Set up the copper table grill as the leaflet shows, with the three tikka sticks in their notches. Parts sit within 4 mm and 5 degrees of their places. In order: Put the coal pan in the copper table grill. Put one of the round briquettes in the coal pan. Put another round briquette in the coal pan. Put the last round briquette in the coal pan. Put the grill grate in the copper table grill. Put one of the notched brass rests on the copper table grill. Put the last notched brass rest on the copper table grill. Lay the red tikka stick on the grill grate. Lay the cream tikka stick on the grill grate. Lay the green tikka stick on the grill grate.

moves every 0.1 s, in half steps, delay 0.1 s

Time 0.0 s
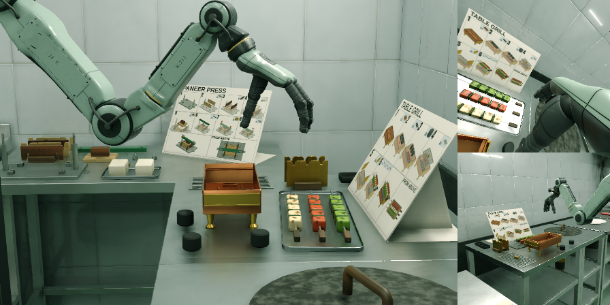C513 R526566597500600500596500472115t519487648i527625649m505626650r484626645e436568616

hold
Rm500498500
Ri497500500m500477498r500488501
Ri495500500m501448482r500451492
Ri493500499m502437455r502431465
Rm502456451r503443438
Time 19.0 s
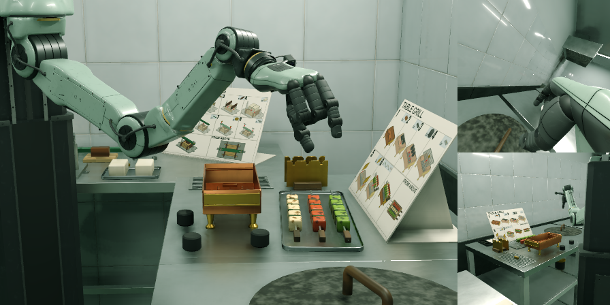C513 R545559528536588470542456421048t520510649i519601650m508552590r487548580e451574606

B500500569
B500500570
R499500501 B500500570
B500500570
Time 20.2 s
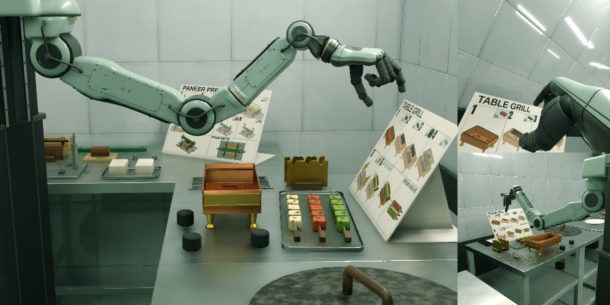C513 R601559663547588496581456461048t520510649i519601650m508552590r487548580e480574671

B500500557
B500500554
B500500551
B500500548
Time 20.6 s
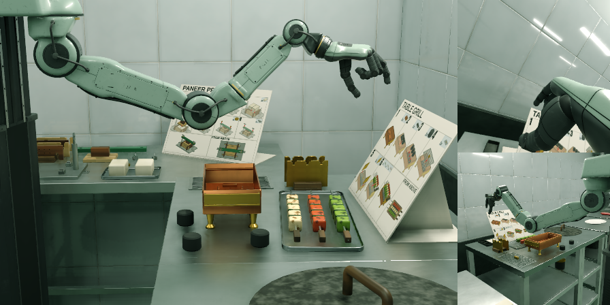C513 R601559703547588504586456476048t520510649i519601650m508552590r487548580e480574691

R500500497 B500500544
B500500540
B500500536
B500500531
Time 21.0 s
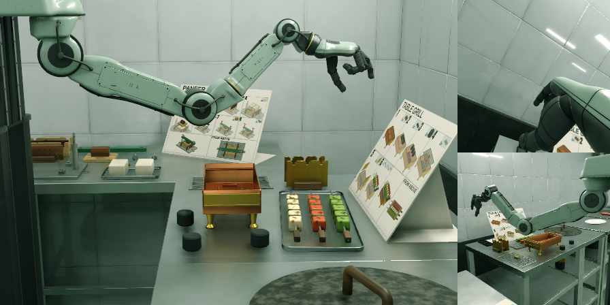C513 R596559734546588510589456487048t520510649i519601650m508552590r487548580e478574706

B500500527
B500500523
R500498497 B500500518
R501498496 B500500513
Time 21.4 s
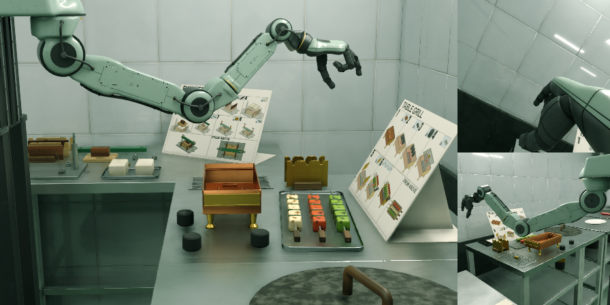C513 R591559752545588514589456494048t520510649i519601650m508552590r487548580e475574715

R501500496 B500500509
hold
B507500501
B519500500
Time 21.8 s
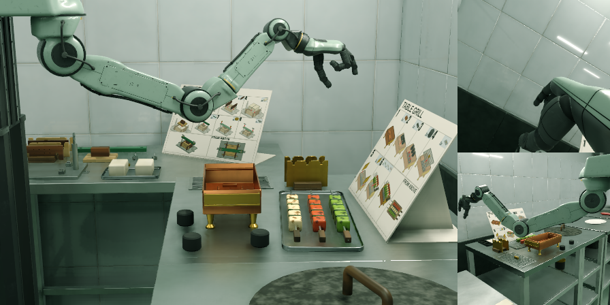C513 R590559756544588515590456496048t520510649i519601650m508552590r487548580e474574718

B529500499
B531500499
B524500500
hold
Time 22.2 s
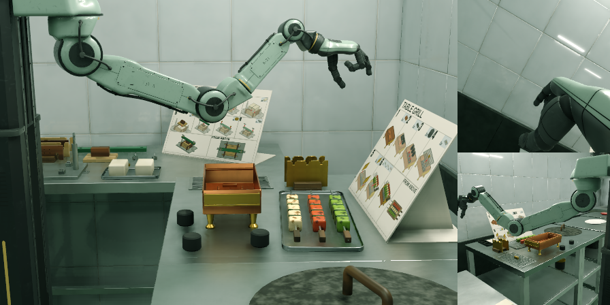C513 R603560757544589515590456496048t520510649i519601650m508552590r487548580e485575719

hold
hold
hold
hold
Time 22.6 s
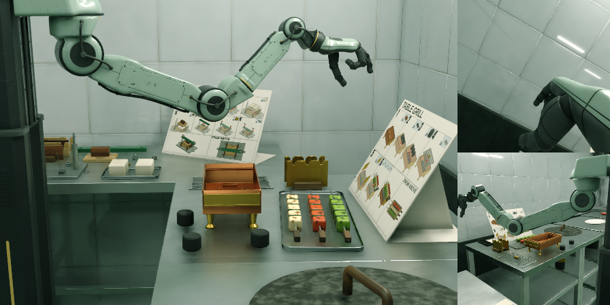C513 R602558757545588515589455496048t520510649i519601650m508552590r487548580e487574719

hold
hold
hold
hold
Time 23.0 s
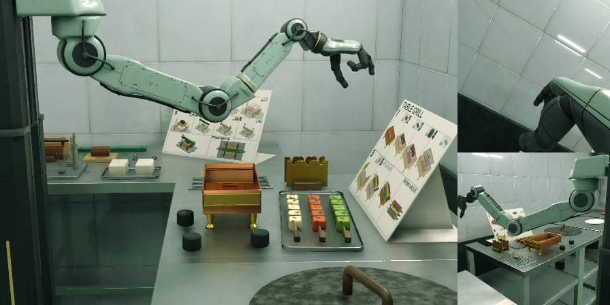C513 R603559757544588515590456496048t520510649i519601650m508552590r487548580e487574719

hold
R503504500
R500510500e500510500
R497522500e500524500
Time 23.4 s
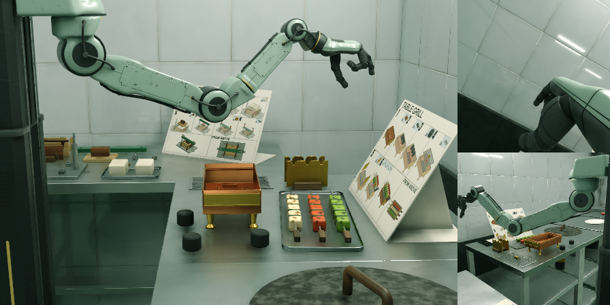C513 R603559757544588515590456496048t520510649i519601650m508552590r487548580e487574719

R499536499e500538500
R501548501e499546499
R501554501e497550500
R500550500e499548499
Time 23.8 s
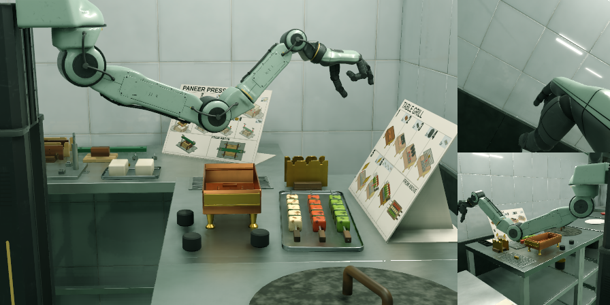C513 R603568757544588515590456496048t520510649i519601650m508552590r487548580e487582719

R499540499e500542500
R499536499e500538500
R500536500e500536500
R500538500e500538500
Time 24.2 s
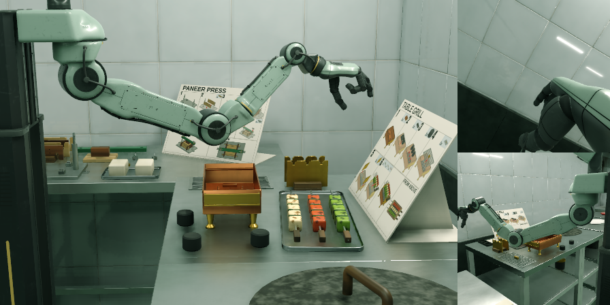C513 R603578757544588515590456496048t520510649i519601650m508552590r487548580e487592719

R500538500e500538500
R500536500e500536500
R500530500e501532501
R500518500e504526501
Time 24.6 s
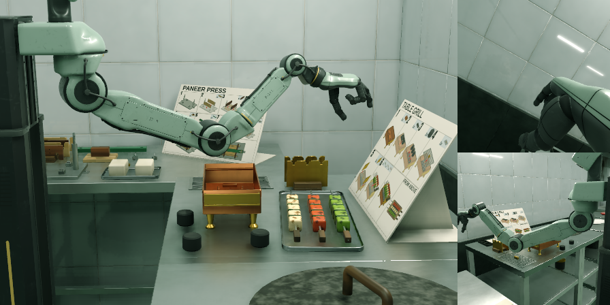C513 R603586757544588515590456496048t520510649i519601650m508552590r487548580e487600719

hold
R500500500
hold
hold
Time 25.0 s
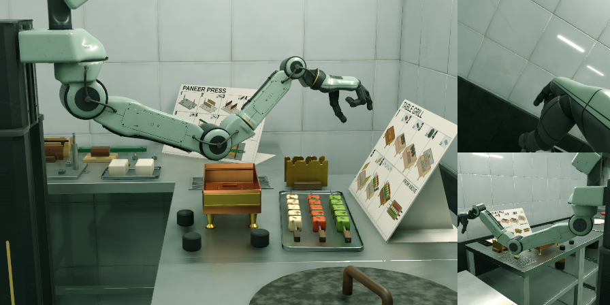C513 R603587757544588515590456496048t520510649i519601650m508552590r487548580e488603719

hold
R504506484
R507510465497502500500
R513516442496502501500
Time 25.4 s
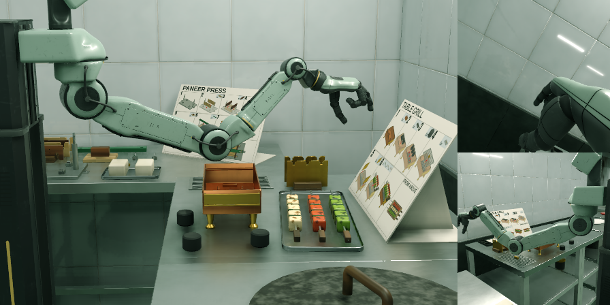C513 R604588755544588515590456496048t520510649i519601650m508552590r487548580e488604718

R517522426494502503500
R521528417492502506500
R523532412489502508500
R523536415487502513500
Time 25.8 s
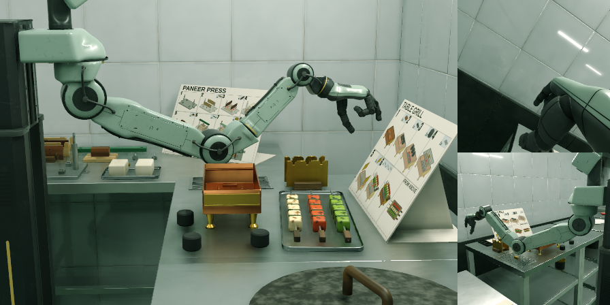C513 R607594738542590509591458497048t520510649i519601650m508552590r487548580e489606711

R523542418484502518500
R521544425482502524500
R520544435480502525500
R518542445480504525500
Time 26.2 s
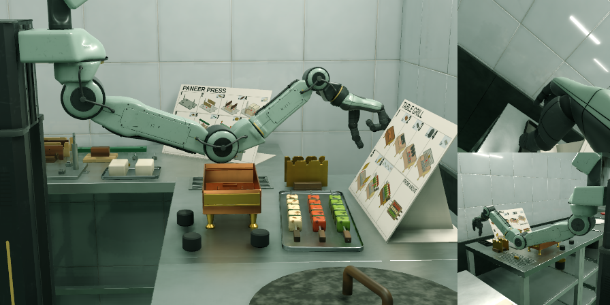C513 R611603720527596497596473500048t520510649i519601650m508552590r487548580e493601703

R517540452480506525500
R514536458483506523500
R513532465487504518500
R510532473489502514500
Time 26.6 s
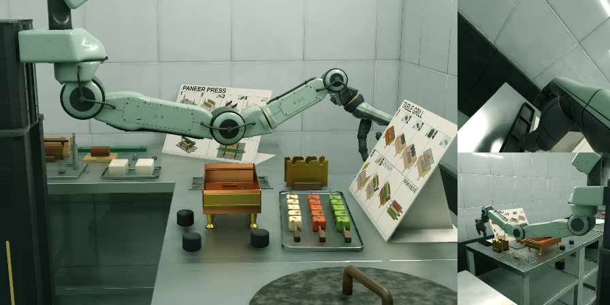C513 R614613709508598484600492499048t520510649i519601650m508552590r487548580e498588700

R506530483492502508500
R504524490496502504500
hold
hold
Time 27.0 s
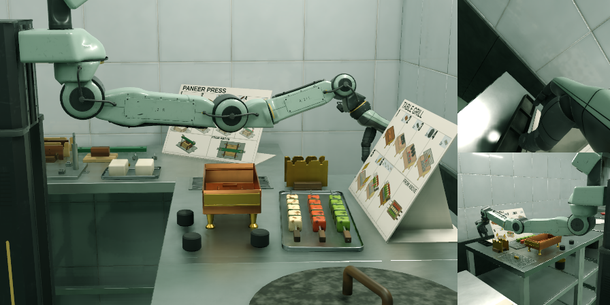C513 R615618705501598479600498498048t520510649i519601650m508552590r487548580e500578700

hold
hold
R500512500
R500524497
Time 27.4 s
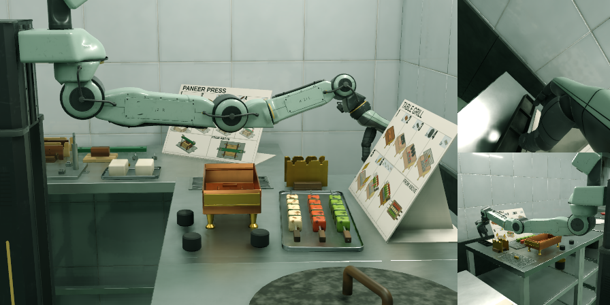C513 R615618705502598479600498498048t520510649i519601650m508552590r487548580e500578700

R501534496
R501538496
R500534497
R500524500
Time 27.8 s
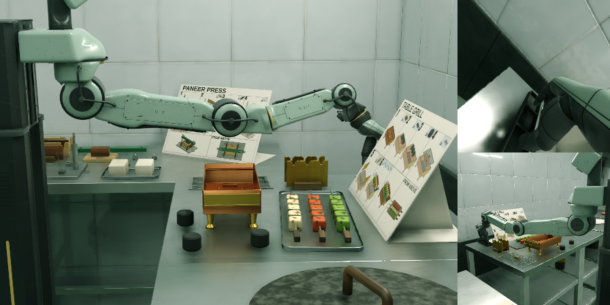C513 R615626704501598479600498498048t520510649i519601650m508552590r487548580e500581699

R500512500
hold
Rt500501500
hold
Rt500502500i500499500
Rt500505500i500495500
Rt500509500i500492500
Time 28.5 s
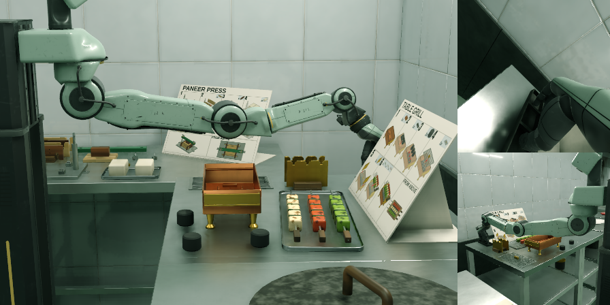C513 R615628704501598479600498498047t519511649i519601650m508552590r487548580e500583699

Rt500511500i500490500
Rt501500500i500499500
Rt502512498i502487498m500500498r500500498
Rt503526495i504473494m500499496r500500496
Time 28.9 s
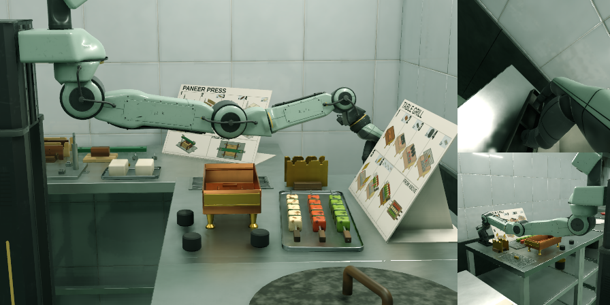C513 R615628704501598479600498498037t519517649i519595650m508552590r487548580e500583699

Rt504537491i505463490
Rm500500496r500500496
Rt504539490i505461489m500500496r500500497
R501500501m500500496r500500497
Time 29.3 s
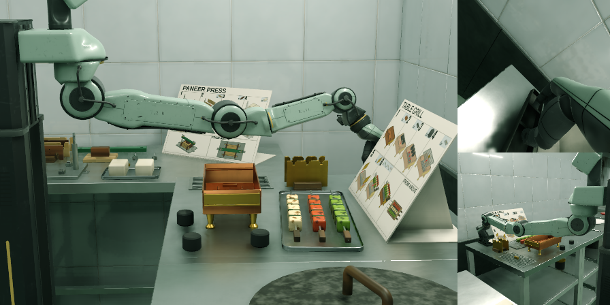C513 R615628704501598479600498498033t519520648i520592650m508552585r487548575e500582699

R501492501t504538490m500500496r500500497
R500480500t503537491i504463490m500500496r500501497
R500464500t503535491i504465491m500500496r500501497
R500456500t503534492i504467492m500500497r500501497
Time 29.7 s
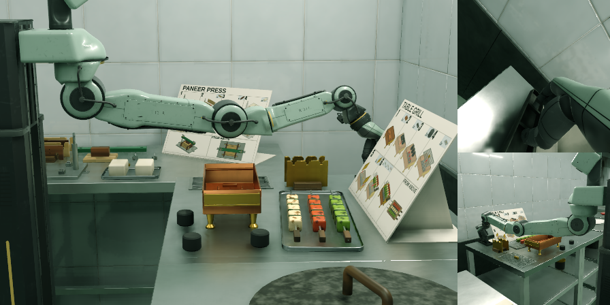C513 R615626704501598479600498498033t519519649i519591650m508552580r487549571e500582699

R500460500t503531493i505470493m500501498r499501498
R500470500t503529494i504472494m500501498r499501498
Rt502527494i503473494m500502498r500502499
R500496500
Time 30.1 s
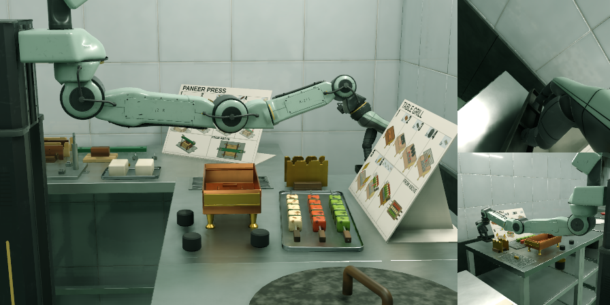C513 R615618705502598479600498498034t519519649i521592650m508553576r486551568e500579699

Rr500501500
Rt502528494
hold
R499492501e499496501
R499484501t502529494i504472494e499486501
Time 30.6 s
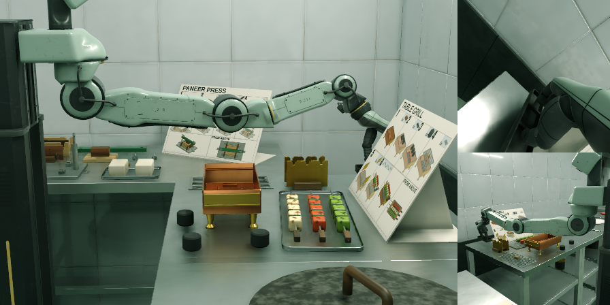C513 R615618705501598479600498498035t519519648i519592650m508554575r486552567e500578699

R499474499e500476500
R499464499e500466500
R500456500e499458501
R500448500e501454501
